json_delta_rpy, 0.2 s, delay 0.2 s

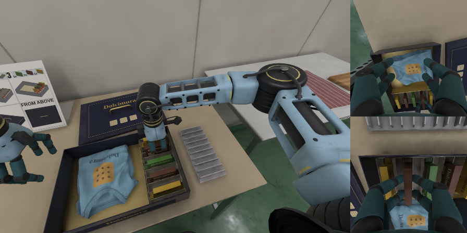R 438 -50 82, -1 0 -100, -100 1 1, 11, tips 18 -14 130, 19 12 130, -19 13 130, -19 -14 130. L 403 264 191, 0 0 -100, 99 -17 0, 59, tips 18 38 131, 19 -38 131, -19 -38 131, -19 38 131. Base. Head -17 46. Camera 130 -23 552, 66 -21 -72, -30 -95 0

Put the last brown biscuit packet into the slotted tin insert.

{"right": {"position": {"x": -0.2, "y": 0.1, "z": -4.6}, "grip": 0.00}}
